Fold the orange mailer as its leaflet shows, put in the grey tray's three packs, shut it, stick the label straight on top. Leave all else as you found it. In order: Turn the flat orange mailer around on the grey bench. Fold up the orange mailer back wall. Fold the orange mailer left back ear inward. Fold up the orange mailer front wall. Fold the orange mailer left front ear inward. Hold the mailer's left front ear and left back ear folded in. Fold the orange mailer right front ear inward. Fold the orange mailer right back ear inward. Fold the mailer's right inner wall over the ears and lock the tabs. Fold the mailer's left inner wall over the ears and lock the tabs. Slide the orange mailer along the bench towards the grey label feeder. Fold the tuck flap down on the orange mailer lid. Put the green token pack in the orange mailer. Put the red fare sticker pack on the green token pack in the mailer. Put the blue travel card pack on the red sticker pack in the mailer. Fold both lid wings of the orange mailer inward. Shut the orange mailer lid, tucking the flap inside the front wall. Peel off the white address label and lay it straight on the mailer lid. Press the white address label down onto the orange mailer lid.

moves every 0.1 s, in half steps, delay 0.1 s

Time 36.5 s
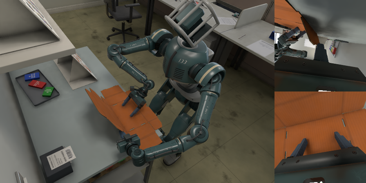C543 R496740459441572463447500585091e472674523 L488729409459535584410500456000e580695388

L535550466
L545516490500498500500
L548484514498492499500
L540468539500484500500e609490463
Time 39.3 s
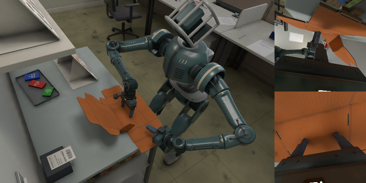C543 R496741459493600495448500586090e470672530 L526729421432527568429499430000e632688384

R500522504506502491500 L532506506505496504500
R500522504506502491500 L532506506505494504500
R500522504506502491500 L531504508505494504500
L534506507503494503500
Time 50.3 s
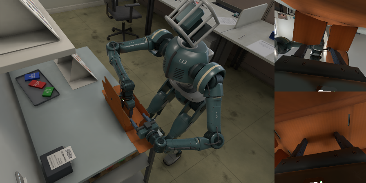C543 R496741459499600499450500586090e470673529 L510723434449508586414500449071e611720399

L502532501
hold
hold
L502534501496500494493
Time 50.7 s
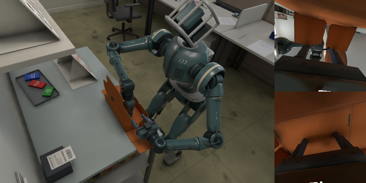C543 R496741459499600499450500586090e470673529 L510724433449508586414499449062e611721399

hold
hold
hold
hold
hold
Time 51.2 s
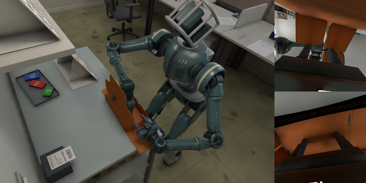C543 R496741459499600499450500586090e470673529 L510724434449508586414501449054e611721399

L500532500
L500534500
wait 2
R504502506
R503480508
R495452517 L501532498494500500500
R484436530
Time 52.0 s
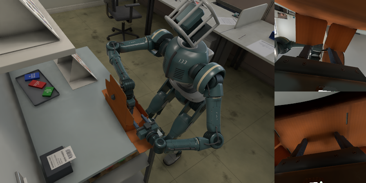C543 R496738460500600500449500586091e470673530 L510724434449508586414501449054e611721399

R470446555499500497500e485466567
R463460573497500497500e486474591
R456468584497502497500e491480606 Le502500505
R458472585495502496500
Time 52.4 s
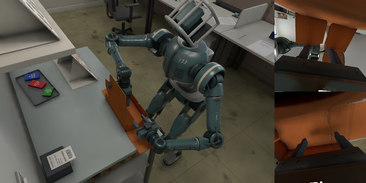C543 R490727473501600498449502586091e467666543 L510724434449508586414501449054e611721399

R468472586495502496500
R480472589495502496500
R504472589495502496500
R524472587495502496500
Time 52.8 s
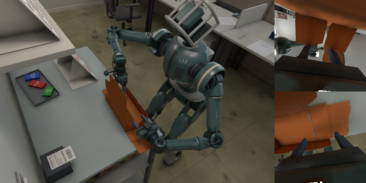C543 R485721491503600493451507587091e469664566 L510724434449508586414501449054e611721400

R537472586497502497500
R540480580497502497500
R536516561495500496500
R530554538495500496500
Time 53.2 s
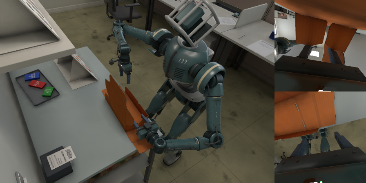C543 R492716509505599489452512587091e476664587 L510724434449508586414501449054e611721400

R520576514
R509576499
R488550493
R469522492
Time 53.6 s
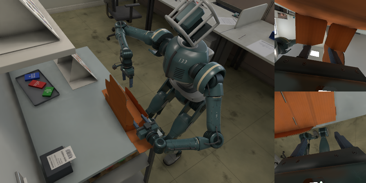C543 R496730512506599488452514587091e480669593 L510724434449508586414501449054e611721400

R452510486e494496493
R445514476e488496482
R450516459
R461518442
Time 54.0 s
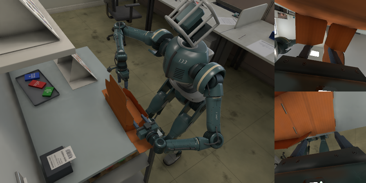C543 R487733509507599488452514587091e478669591 L510724434449508586414501449054e611721399

R475518428
R488514422
R502510423
R517506429
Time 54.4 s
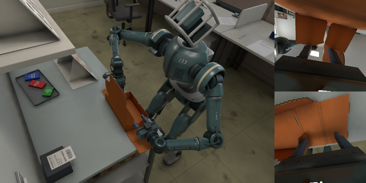C543 R482736495506599488452514587089e472671577 L510724434449508586414500449054e611721399

R543508444e484504436
R559508463e489500451 Le503500499
R562508485
R553506497
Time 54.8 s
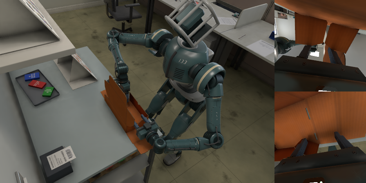C543 R493737485506599488452514587090e468672563 L510724433449508586414501449054e611720399

R532504502
R508502501501500498500
R477500498
R449498499
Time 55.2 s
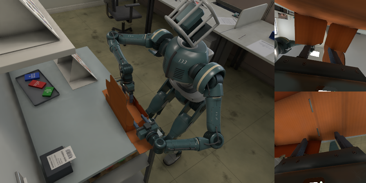C543 R497737485507599488453514587091e468672562 L510724433450508586414500449054e611720399

R428496513
R430494531
R454496553
R473496564
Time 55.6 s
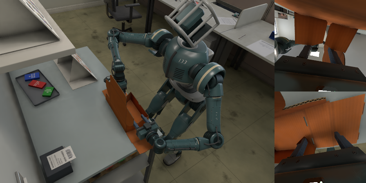C543 R484736489507599488453514587091e469672568 L510724433450508586414501449054e611720399

R458492559497500501500
R426486542495500502500e521484556
R407482528493502502500
R404482520494502500500
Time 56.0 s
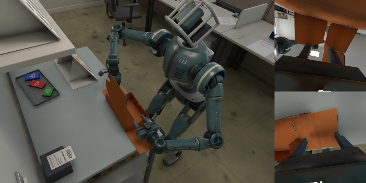C543 R473734500506599485452516586091e474670582 L510724433450508586414501449054e611720399

R403484512494502500500
R402486498493500502500
R415492471493500502500
R434498444493500502500
